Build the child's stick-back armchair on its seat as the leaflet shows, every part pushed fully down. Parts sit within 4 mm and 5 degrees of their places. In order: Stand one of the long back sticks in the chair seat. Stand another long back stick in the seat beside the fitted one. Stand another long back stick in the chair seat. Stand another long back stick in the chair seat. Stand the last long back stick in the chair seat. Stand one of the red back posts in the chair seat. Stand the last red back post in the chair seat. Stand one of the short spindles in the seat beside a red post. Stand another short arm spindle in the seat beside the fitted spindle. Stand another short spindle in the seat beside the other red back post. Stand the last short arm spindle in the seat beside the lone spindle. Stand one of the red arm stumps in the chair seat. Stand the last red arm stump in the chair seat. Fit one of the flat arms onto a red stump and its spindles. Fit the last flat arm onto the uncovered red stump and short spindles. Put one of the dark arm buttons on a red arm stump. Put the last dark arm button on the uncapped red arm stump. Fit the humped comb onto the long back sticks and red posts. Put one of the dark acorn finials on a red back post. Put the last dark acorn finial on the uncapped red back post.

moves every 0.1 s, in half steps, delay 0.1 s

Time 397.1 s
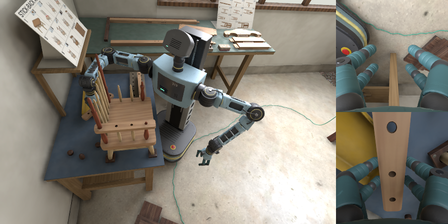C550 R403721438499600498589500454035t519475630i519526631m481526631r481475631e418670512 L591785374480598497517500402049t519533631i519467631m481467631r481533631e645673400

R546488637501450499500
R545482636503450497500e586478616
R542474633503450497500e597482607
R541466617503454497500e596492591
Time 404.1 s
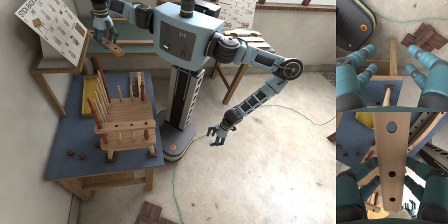C550 R440612450501600500564499577035t519475631i519526631m481526631r481474631e420589517 L590710374480598497517500402049t519533631i519467631m481467631r481533631e645598400

R583448428501424499500e476452372
R583450428501424499500e493434381
R583454428500426500500e506422396 L501498501
R580462431499430499500e519422406
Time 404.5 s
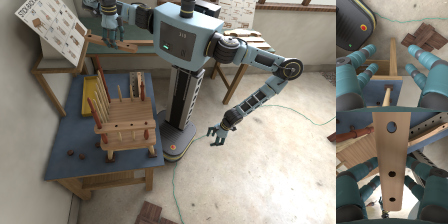C550 R453604438501600502525498597035t519475631i519526631m481526631r481474631e415582495 L590710374480598497517500402049t519533631i519467631m481467631r481533631e645598400

R571474439499436499500e524430423
R550498456499456499500e517456451
R526522478497474500500
R509526495
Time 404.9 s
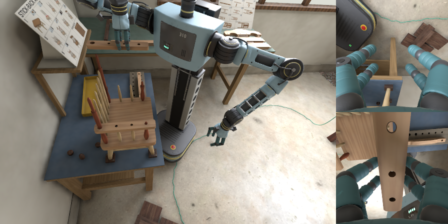C550 R465599427500600503489497599035t519474631i519526631m481526631r481474631e418571480 L591710374480598497517500402049t519533631i519467631m481467631r481533631e645598400

hold
hold
hold
hold
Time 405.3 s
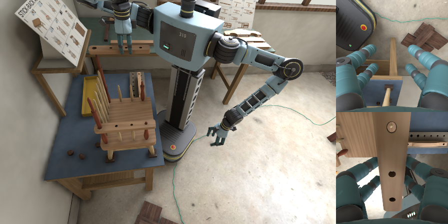C550 R466603426500600501484499599035t519475631i519526631m481526631r481474631e418571480 L591710374480598497517500402049t519533631i519467631m481467631r481533631e645598400

R501506501499502499500
R500514503
R500524503497502500500
R498530504499502501500t500522493i500465483
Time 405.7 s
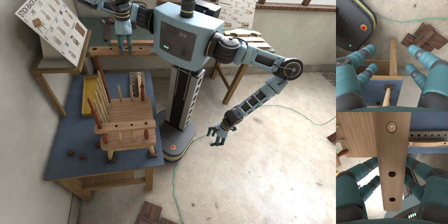C550 R466604426501600501485499599035t519475631i519526631m481526631r481474631e418572481 L591710374480598497517500402049t519533631i519467631m481467631r481533631e645598400

R500536503501502504500
R501540501504500507500
R504548502508500512500
R506554500512500516500
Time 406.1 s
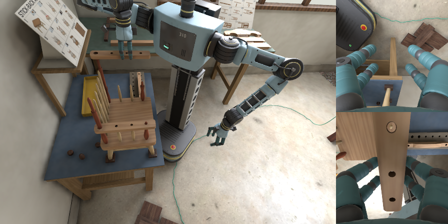C550 R466610426498600502486498599035t519474631i519526631m481526631r481474631e417574480 L591710374480598497517500402049t519533631i519467631m481467631r481533631e645598400

R506558500515500519500
R506560500515500522500
R506560500513500520500e516492452
R506560500513500520500e519482455
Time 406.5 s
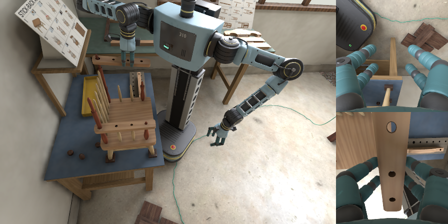C550 R467620426488599510487488598035t519474631i519526631m481526631r481474631e418575473 L591710374480598497517500402049t519533631i519467631m481467631r481533631e645598400

R503550500511500517500e517482462
R503540500508500512500e514492468
R501528501504500507500
R501520501
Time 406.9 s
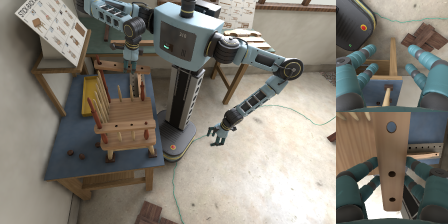C550 R467628426479596517488480597035t519474631i519526631m481526631r481474631e421573467 L591710374480598497517500402049t519533631i519467631m481467631r481533631e645598400

R500516503
R500514503
R500512503
R498508504497500497500
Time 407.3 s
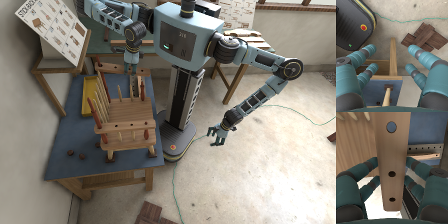C550 R467632425478596517488480597035t519474631i519526631m481526631r481474631e421573465 L591710374480598497517500402049t519533631i519467631m481467631r481533631e645598400

R497500506493500490500
R496492507486500483500
R494488508481500477500
R494486508480500475500
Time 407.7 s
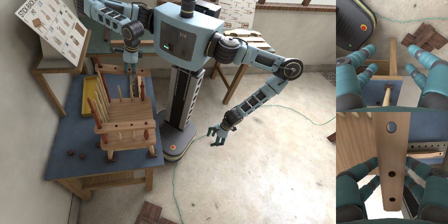C550 R467632426484598513487485598035t519474631i519526631m481526631r481474631e420575468 L591710374479598497517500402049t519533631i519467631m481467631r481533631e645598400

R494486508481500474500
R494488505482500475500
R496490504
hold
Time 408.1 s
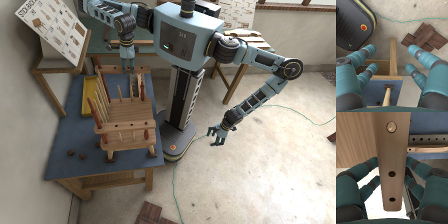C550 R467630426498600502486498599035t519474631i519526631m481526631r481474631e416578480 L591710374479598497517500402049t519533631i519467631m481467631r481533631e645598400

R500496503497500497500
hold
hold
hold
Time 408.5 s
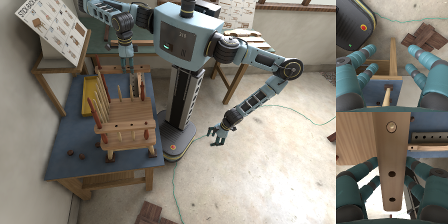C550 R467629426500600500486500599035t519474631i519526631m481526631r481474631e416579483 L591710374480598497517500401049t519533631i519467631m481467631r481533631e645598400

hold
hold
R498500504
hold
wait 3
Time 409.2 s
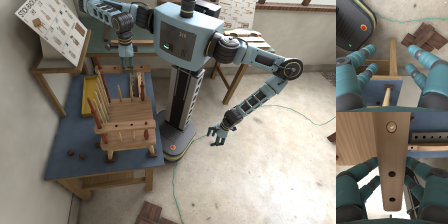C550 R466630427500600500486500599035t519474631i519526631m481526631r481474631e415579484 L591710374480598497517500402049t519533631i519467631m481467631r481533631e645598400

R501506504
R501516504499498501500
R501534504
R500550503
R500564503
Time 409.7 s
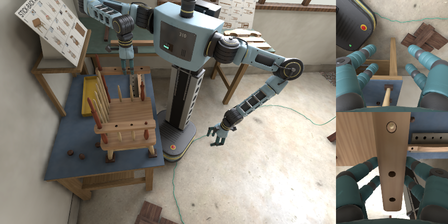C550 R466633427500600500485500599035t519474631i519526631m481526631r481474631e415580484 L591710374480598497517500402049t519533631i519467631m481467631r481533631e645598400

R500568503
R501568504
R501562504e499520496
R501546504
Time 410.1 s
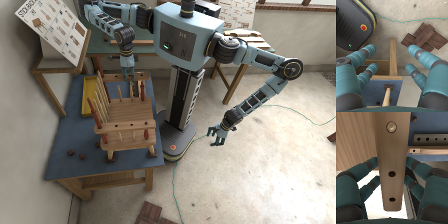C550 R466644427500600500485500599035t519474631i519526631m481526631r481474631e415585483 L591710374480598497517500402049t519533631i519467631m481467631r481533631e645598400

R500528503
R501514501
R501508501
R500506503
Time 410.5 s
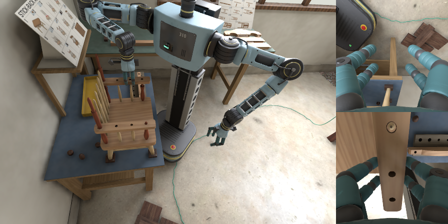C550 R466650427500600500485500599035t519474631i519526631m481526631r481474631e414587482 L591710374480598497517500402049t519533631i519467631m481467631r481533631e645598400

R500508503
R500510503
R500512503
R500514503
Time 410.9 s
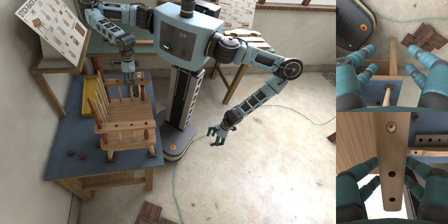C550 R466651427500600500485500599035t519474631i519526631m481526631r481474631e414587482 L591710374480598497517500402049t519533631i519467631m481467631r481533631e645598400

R500514503
R499512501
R501510501
R501508501
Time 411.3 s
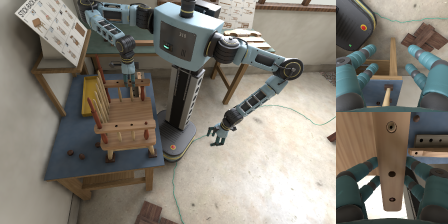C550 R466654427500600500485500599035t519474631i519526631m481526631r481474631e414589482 L591710374480598497517500402049t519533631i519467631m481467631r481533631e645598400

R500508503
R500506503
R500506503
R500506503
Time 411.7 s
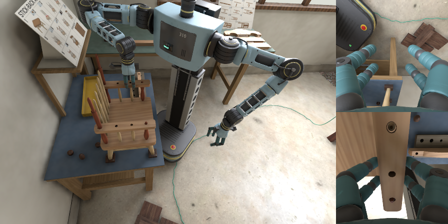C550 R466655427500600500485500599035t519474631i519526631m481526631r481474631e414589482 L591710374480598497517500402049t519533631i519467631m481467631r481533631e645598400

R500508503
R500508503
R500508503
R501506501
